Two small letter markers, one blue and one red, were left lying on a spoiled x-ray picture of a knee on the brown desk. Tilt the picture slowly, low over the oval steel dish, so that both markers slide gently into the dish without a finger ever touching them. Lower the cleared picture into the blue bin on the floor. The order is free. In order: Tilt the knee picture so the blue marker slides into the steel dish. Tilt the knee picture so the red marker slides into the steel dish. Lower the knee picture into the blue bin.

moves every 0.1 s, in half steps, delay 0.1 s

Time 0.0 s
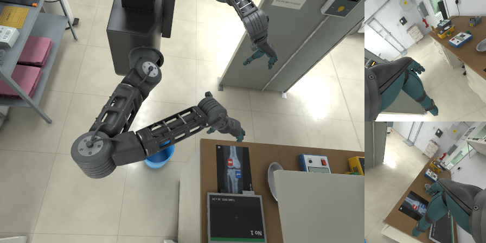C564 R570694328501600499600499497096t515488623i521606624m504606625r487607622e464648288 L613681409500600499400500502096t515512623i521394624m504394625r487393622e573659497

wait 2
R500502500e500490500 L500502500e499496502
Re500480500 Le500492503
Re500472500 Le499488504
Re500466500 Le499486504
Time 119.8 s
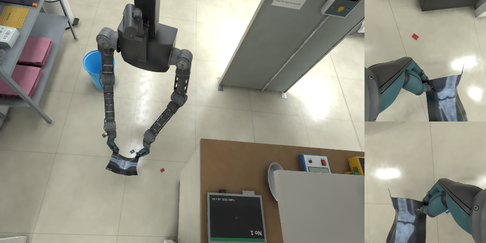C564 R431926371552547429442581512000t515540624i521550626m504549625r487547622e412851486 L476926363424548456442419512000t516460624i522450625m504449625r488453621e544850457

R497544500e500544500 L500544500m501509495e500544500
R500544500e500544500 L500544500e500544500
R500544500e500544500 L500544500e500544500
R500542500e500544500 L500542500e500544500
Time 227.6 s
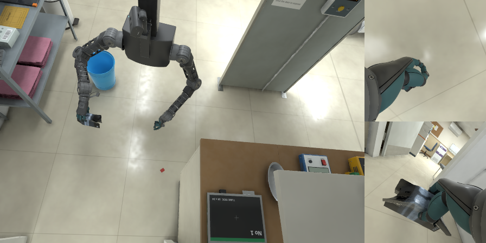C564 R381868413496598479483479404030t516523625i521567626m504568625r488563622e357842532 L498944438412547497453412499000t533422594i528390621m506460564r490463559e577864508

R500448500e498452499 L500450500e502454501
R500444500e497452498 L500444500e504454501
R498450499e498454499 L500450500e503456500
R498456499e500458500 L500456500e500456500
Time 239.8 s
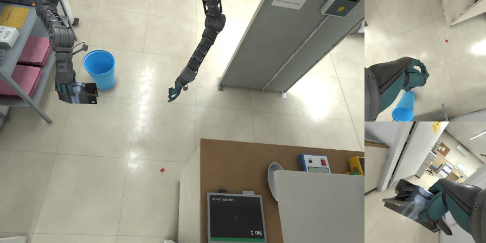C564 R409724379501598479505479402030t515523625i521567625m504568625r487563622e360699489 L518800429415547478455412488000t533422594i528390621m506460564r490463559e580721515

B508500516
B507499515
B507499513
B506499511
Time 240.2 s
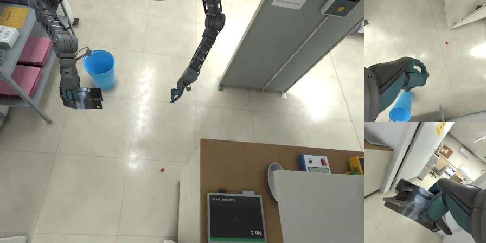C564 R415724372502598479509479403030t515523625i521567625m504568625r487563622e362699481 L521800428416547474455412486000t533422594i528390621m506460564r490463559e580721516

B505499509
B503499506
hold
B501500503
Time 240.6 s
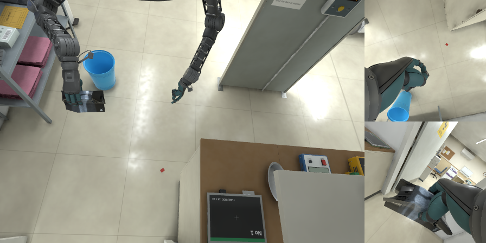C564 R418724370502598479511479403030t515523625i521567625m504568625r487563622e362699477 L523800427416547472455412486000t533422594i528390621m506460564r490463559e579721517

B504500507
B508499515
B512498522
B516497530
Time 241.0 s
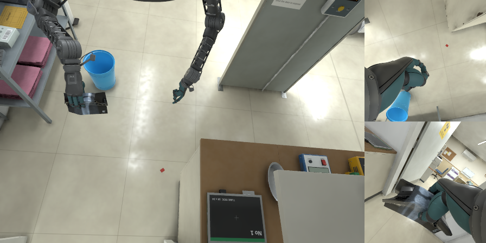C564 R422724366503598479513479403030t515523625i521567625m504568625r487563622e363699473 L526800426417547470456412484000t533422594i528390621m506460564r490463559e579721517

B520496537
B524495545
B528493551
B532491557
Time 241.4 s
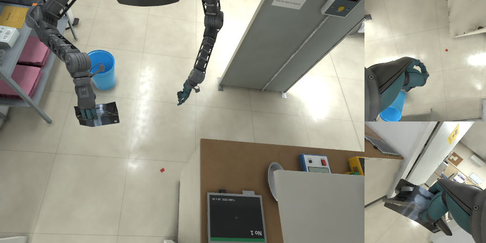C564 R438724351505598479524479405030t515523625i521567625m504568625r487563622e367699453 L534800423421547461458412480000t533422594i528390621m506460564r490463559e578721519

B536488563
B539486568
B541483573
B542479577
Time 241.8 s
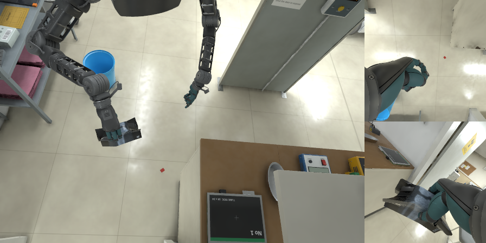C564 R471724327509598481543479412030t515523625i521567625m504568625r487563622e381699409 L550800417431547445463412471000t533422594i528390621m506460564r490463559e572721521

B543475581
B544472584
B544469586
B543466588
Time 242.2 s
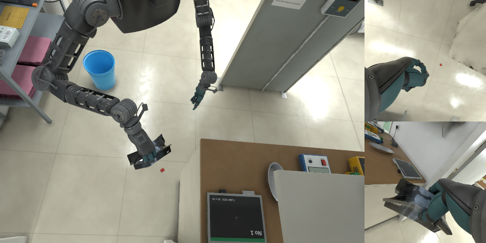C564 R507724308514598484563479425030t515523625i521567625m504568625r487563622e401699366 L563800414446547430471412463000t533422594i528390621m506460564r490463559e560721520

B541462589
B538460589
B535458588
B532457587
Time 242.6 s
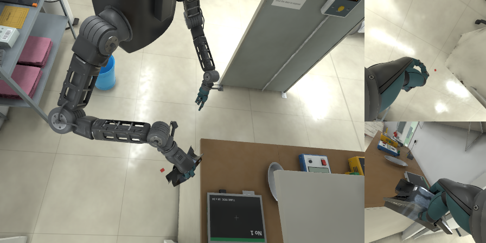C564 R545724297517598487580479443030t515523625i521567625m504568625r487563622e428699326 L572800413465547419481412457000t533422594i528390621m506460564r490463559e542721515

B528457586
B523458584
B519459581
B516461577
